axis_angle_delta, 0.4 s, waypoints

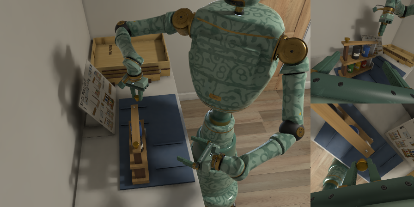R 335 -319 361, 0 0 -100, 10 -100 0, 26. L 455 20 330, 0 -99 -11, -100 0 -1, 110. Base. Camera 1071 305 1250, -58 -41 -70, -55 84 -3

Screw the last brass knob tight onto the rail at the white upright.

right position: 1.3 -1.6 -1.0; rotation: -0.29 -0.85 -0.45 0.5; gripper: 0.0
left position: 0.0 0.0 0.0
base: 0.0 0.0 0.0
